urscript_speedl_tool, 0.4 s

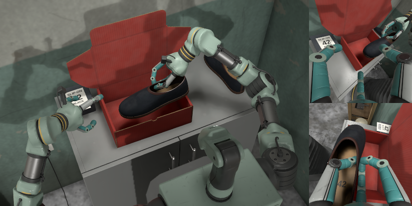R -20 1100 946, -67 69 -26, -15 21 96, 2, tips 0 -12 145, 7 3 143, -3 6 142. L -247 1040 803, 42 50 76, 70 -71 8, 100, tips 0 58 147, 50 -29 147, -50 -29 147. Base. Camera 1302, -2 79 62, 100 2 0

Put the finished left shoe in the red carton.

speedl(in_tool([-0.078, 0.037, 0.131, -0.06, -0.08, 0.02]), a=5) # right
rq_move(233) # right
set_thumb([0.000, 0.000, 0.000]) # right
set_index([0.000, 0.000, 0.000]) # right
set_middle([0.000, 0.000, 0.000]) # right
speedl(in_tool([0.000, -0.001, -0.001, 0.00, 0.00, 0.00]), a=5) # left
rq_move(75) # left
set_thumb([0.000, 0.000, 0.000]) # left
set_index([0.000, 0.000, 0.000]) # left
set_middle([0.000, 0.000, 0.000]) # left
set_base([0.000, 0.000, 0.000])
